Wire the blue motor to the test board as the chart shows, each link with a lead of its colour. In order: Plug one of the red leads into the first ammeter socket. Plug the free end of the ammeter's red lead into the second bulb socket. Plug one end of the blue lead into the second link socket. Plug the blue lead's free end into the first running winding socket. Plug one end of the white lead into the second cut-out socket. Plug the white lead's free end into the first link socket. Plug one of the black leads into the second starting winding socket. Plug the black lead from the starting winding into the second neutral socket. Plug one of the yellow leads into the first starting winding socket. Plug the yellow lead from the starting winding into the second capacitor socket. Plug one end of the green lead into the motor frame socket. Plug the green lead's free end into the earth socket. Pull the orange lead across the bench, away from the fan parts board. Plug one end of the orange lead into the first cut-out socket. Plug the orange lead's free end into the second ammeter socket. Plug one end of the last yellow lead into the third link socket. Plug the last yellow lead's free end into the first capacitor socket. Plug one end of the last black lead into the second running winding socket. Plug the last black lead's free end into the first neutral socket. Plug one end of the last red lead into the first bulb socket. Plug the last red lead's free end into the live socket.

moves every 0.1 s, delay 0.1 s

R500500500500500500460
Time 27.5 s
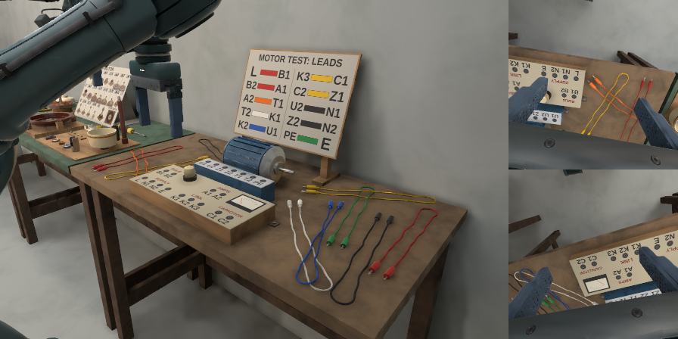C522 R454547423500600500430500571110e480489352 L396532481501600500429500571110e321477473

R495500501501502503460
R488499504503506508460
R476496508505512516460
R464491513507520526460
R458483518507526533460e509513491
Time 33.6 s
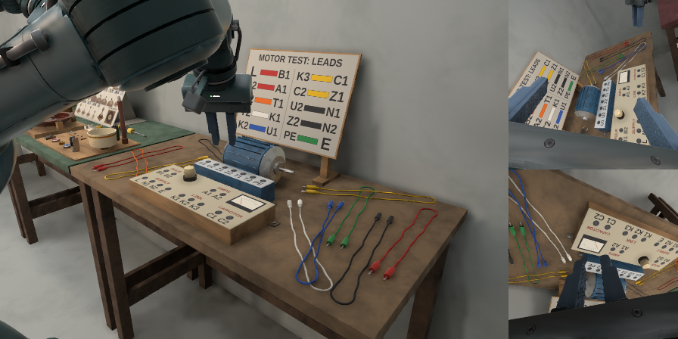C522 R487550412503592539400500509020e484497315 L401498486594529481466569437110e283496465

L496466521458486477500e488534504
L496471522456490479500e494534508
L497476523454493481500
L498481522453496482500
L500486520453499484500
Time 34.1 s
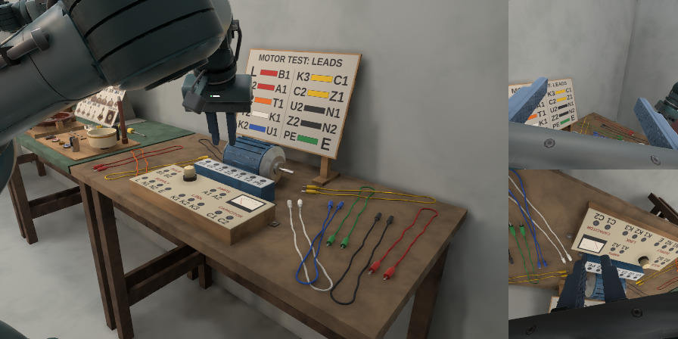C522 R487550412503592539400500509020e484497315 L398481499597476503501493400110e279517469

L504490516454503486500
L508494513455506488500
L511497508456508491500
L515499503457510493500
Re500500501 L518500498458512495500e518509514
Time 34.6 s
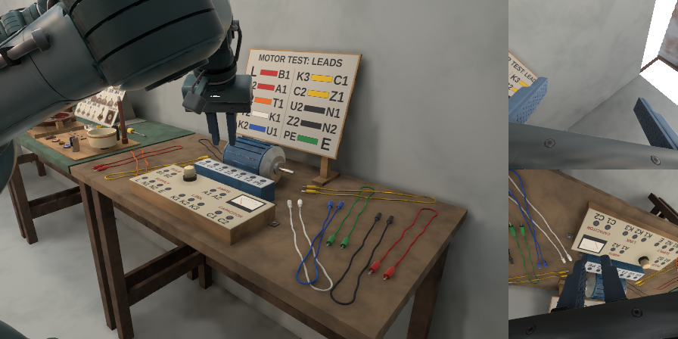C522 R487550412504592539400500509020e484497315 L402479505591464519485427434110e283526475

Re500500501 L522503493461513498500e518501513
L524505487462514501500e519499514
Re500500500 L526509481463514503500e519496512
Re500501501 L526513477466513506500e518493511
Re500501501 L525516474468511510500e519490510
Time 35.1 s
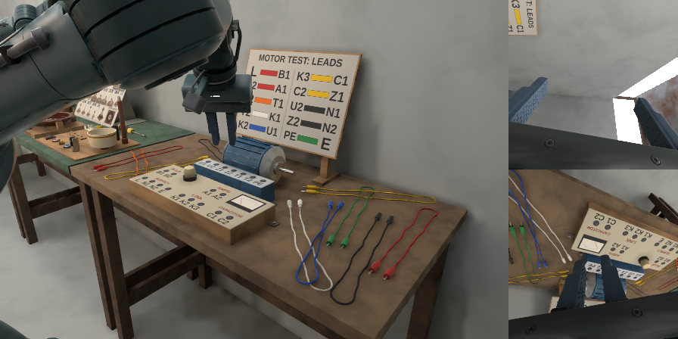C522 R487550412504592539400500509020e484496315 L415483498596477519476403505110e294528482

L524523474469510514500e518487508
L521530476471507518500e517485507
L517538478474504523500e516484506
L510545480478502527500e515485505
L502546484482501528500e512485503
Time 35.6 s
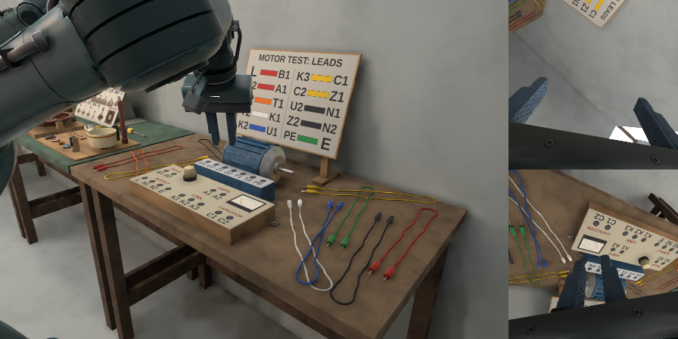C522 R487550412503592539400500509020e483497315 L426499485598517509508419557110e303521487

L495544487485499527500e510486502
L490540489488499525500e509488501
L487535490490499524500e507487500
L485531491492499522500e506489500
L483526493494499520500e506491500
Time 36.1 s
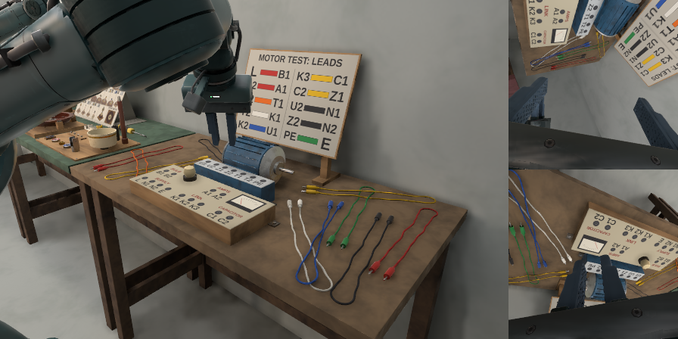C522 R487550412503592539400500509020e484497315 L421520478579561500540448576110e308514488

L483522493495499518500e505492500
L483518494496499516500e504491499
L485514495497499513500
L487510496498500511500
L490508497498500509500
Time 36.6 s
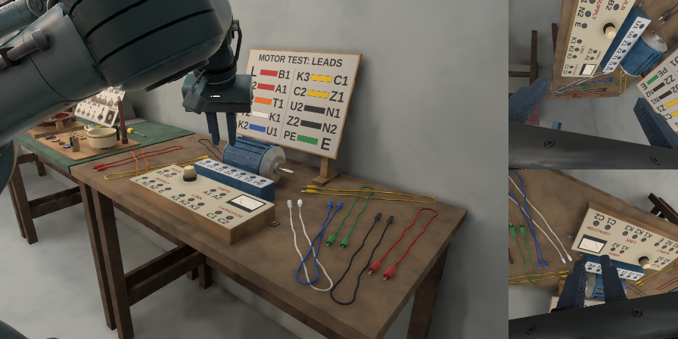C522 R487550412504592539400500509020e484497315 L413531475558581495551468580110e310509488

L492505498499500506500
L495503499499500504500
hold
L500501500
hold
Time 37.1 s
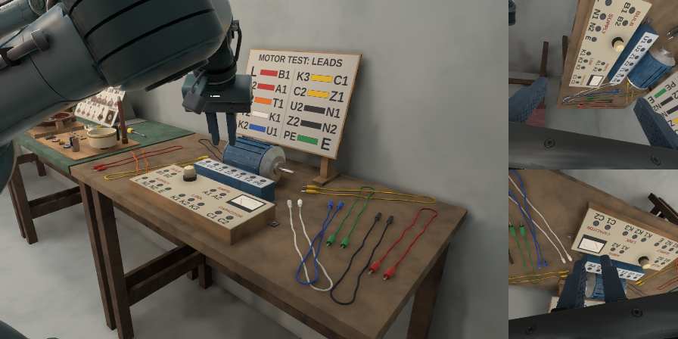C522 R487550412503592539400500509020e484497315 L410533474551586493553475581110e311509488

hold
hold
R500497500e500497499 L500497500e499493499
R500489500e500489499 L500489500e499486499
R500481500e500481500 L500481500e499480499
R500476500e499478500 L500476500e500478500
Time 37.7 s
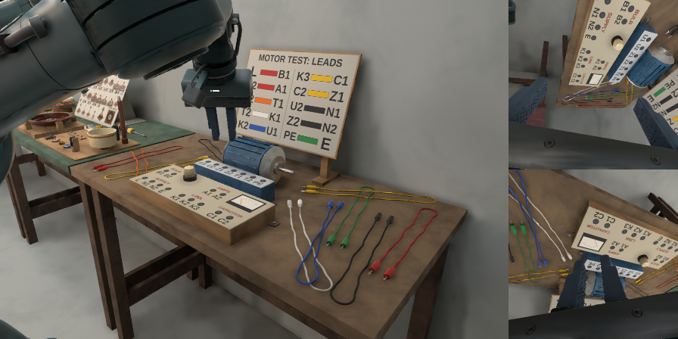C522 R487545412503592539400500509020e483492315 L410528474551586493553475581110e311503487

R500474500e499478500 L500473500e501478500
R500477500e500479500 L500477500e501479500
R500479500e500479500 L500480500e500479500
R500483500e500480499 L500484500e499480500
R500490500e501485500 L500490500e499485500
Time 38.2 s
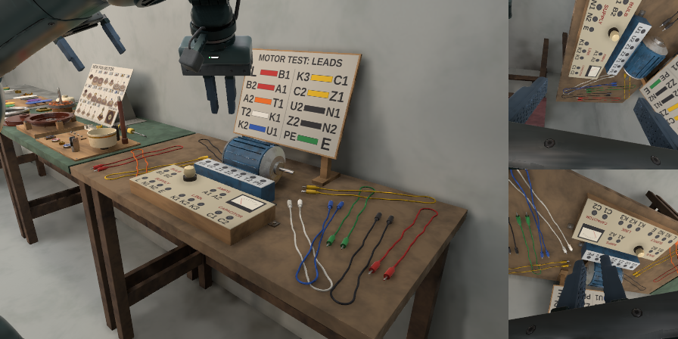C522 R487533412504592539400500509020e483481315 L410516474551586493553475581110e311492487

L500497500
hold
R500500500
hold
hold
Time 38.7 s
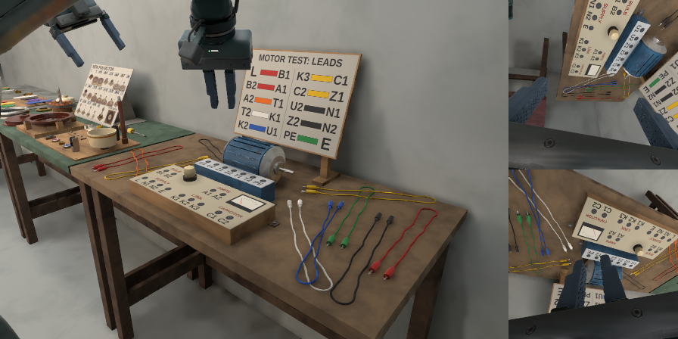C522 R487533412503592539400500509020e484479315 L410515474551586493553475581110e311490487

B500499502
B501496506
B503492512
B505487518
B506483524
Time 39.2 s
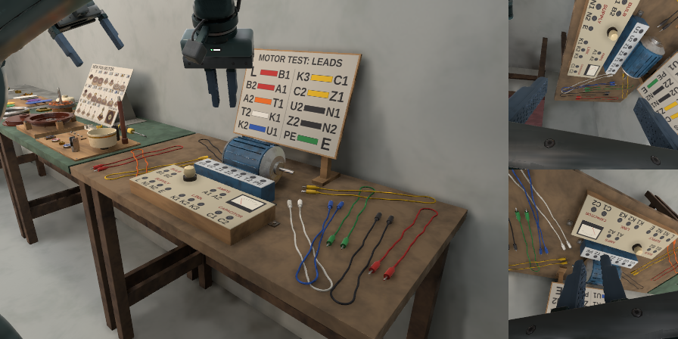C522 R488532414502592539400500505020e488479318 L409515474552586495551475582110e310490484

B507480530
B508477535
B509473539
B511470543
B512468547
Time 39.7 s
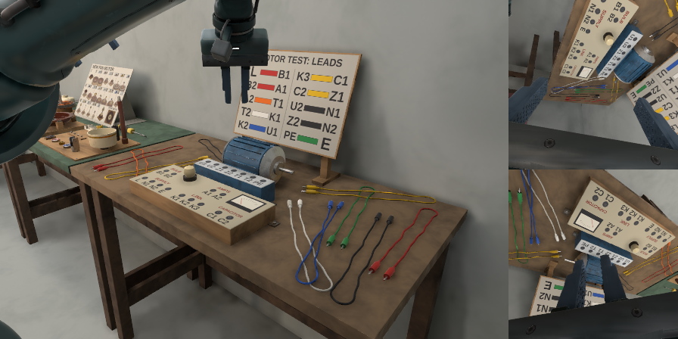C522 R493532423498592539400500493020e502479326 L407515473552585501540475588110e308490473

B512467550
B513465553
B514464554
B514463555
B514463555
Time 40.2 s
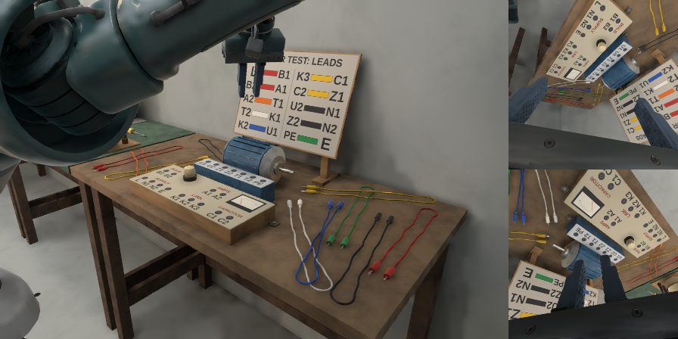C522 R499532441489592537404500472020e530479350 L404515471550586512520475595110e307490448

B514462555
B514463554
B513465553
B512467550
B512468547
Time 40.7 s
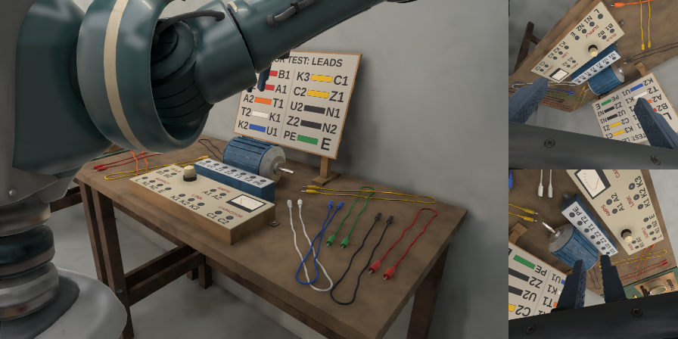C522 R500532457483592535411500455020e547479371 L402515469547586521503475597110e310490431

B511470543
B510473540
B508477535
B507480530
B505484524
